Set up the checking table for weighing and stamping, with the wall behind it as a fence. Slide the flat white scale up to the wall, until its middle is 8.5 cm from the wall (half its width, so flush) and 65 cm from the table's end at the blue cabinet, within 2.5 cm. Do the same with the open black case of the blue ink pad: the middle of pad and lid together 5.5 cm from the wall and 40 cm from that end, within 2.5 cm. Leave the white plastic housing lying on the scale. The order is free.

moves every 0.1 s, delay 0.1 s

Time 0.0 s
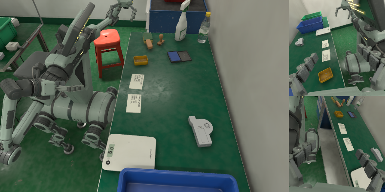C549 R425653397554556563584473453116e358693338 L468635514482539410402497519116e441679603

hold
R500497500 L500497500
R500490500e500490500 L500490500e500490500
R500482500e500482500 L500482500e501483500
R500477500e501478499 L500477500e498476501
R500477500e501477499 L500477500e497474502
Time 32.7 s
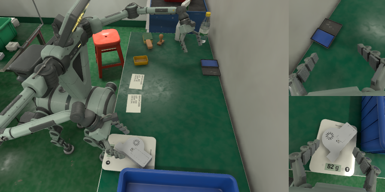C549 R482684343560580494492498400102e364653332 L581680506537578449419500441116e482651571

R487499490499482504500
R487500488499482503500
R486502487500482503500
R485503486500482504500
R485504485499482504500
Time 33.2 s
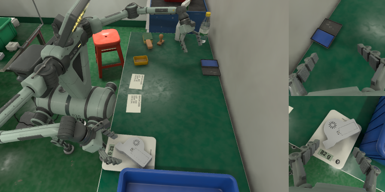C549 R474684336553584514527499404102e359652334 L580680506537578449419500441116e482651571

R485506483499482504500
R485508481499482503500
R484509480498483503500
R483511479498483503500
R485513481498484503500
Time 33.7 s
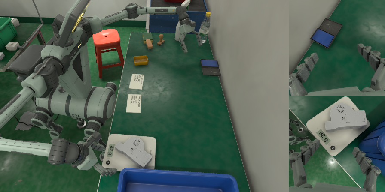C549 R465687326541587528557499418102e360652333 L580680506537578449419500441116e482651571

R488514484499487502500
R492511490499491502500
R496505496
hold
hold
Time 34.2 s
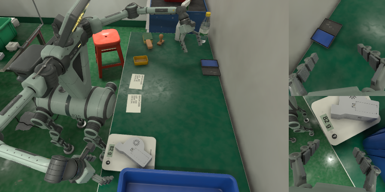C549 R460693320533588534571500430102e363653332 L581680506537578449419500441116e482651571

R501510500
R502519501
R504518504
R506512507
R510507510
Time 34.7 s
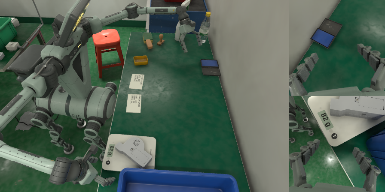C549 R462699322533588533571500429102e363652333 L580680506537578450419500441116e482651571

R513503512
R518500516500499500500
R522500520
R529500526
R534500532
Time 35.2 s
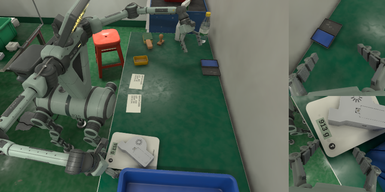C549 R471700330532588534571501430103e368653331 L580680506537578450419501441116e482651571

R536500535
R535500536e529502496
R534500537500500499500e530500498 Le500497500
R533500538500501499500e531501498
R532499539500502499500e532503499
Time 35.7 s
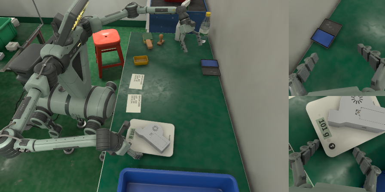C549 R492700352533589533570500429103e388656329 L580680506537578450419500441116e482650571

R532499539500503499500e533502501
R531499539500504499500e534501503
R531499539500505499500
R530500540500505499500
R529500541500506499500
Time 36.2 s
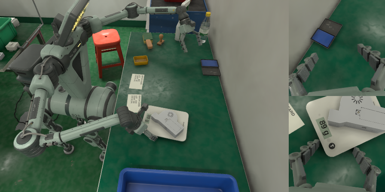C549 R509700374535589529564500423102e407657331 L580680506537578450419500441116e482650571

R528499541501508500500
R528499541501509500500
R529499541500510499500e537496514
R529499541500511499500
R529499540500513499500
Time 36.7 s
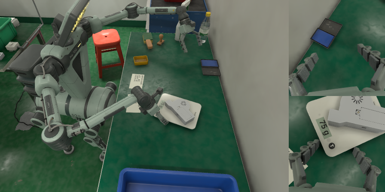C549 R524700394539589523551500414102e424656337 L580680506537578450419501441116e482651571

R529500540500515499500
R529500539501516499500
R529499537501516499500
R529499534500517499500
R528499531500517498500
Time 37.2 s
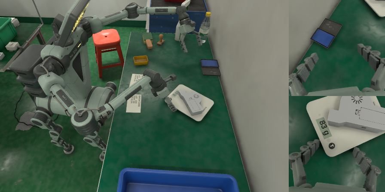C549 R540700415544589511523500403102e447655351 L581680506537578450419501441116e482651571

R528500529500517498500
R528500526500517499500
R528499524500517499500
R529499523500517499500
R529499521500516499500
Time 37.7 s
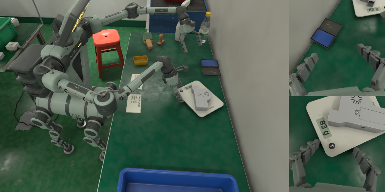C549 R555700430546589495490500401102e464652373 L581680506537578450419501441116e482651571

R529500519500516498500
R530500517500517498500
R529500516500516498500
R525500513499513497500
R521500510498511495500
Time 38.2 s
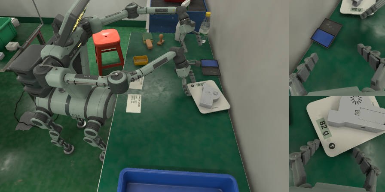C549 R571700440543588481459500409102e474651401 L581680506537578450419501441116e482651571

R517500507497509494500
R513499505497506495500
R509499503497505495500
R508499502497504495500
R506500502498503496500
